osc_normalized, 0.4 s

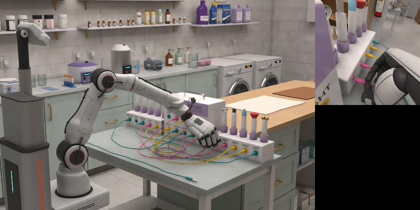R 717 -271 39, 42 0 -91, 1 -100 0, 0, tips 23 57 155, 26 78 157, 9 62 103, -14 57 92, -30 56 83. Base. Camera -1009 -1598 746, 69 69 -22, 70 -71 0

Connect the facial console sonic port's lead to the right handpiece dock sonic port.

[0.037, 0.004, 0.002, 0.000, 0.000, 0.000, 1.00, -0.001, 0.007, 0.001, 0.000, 0.000, 0.000, 0.001, -0.002, -0.028, 0.004, 0.005, -0.022, -0.004, 0.004, -0.024, -0.002, 0.000, -0.001]
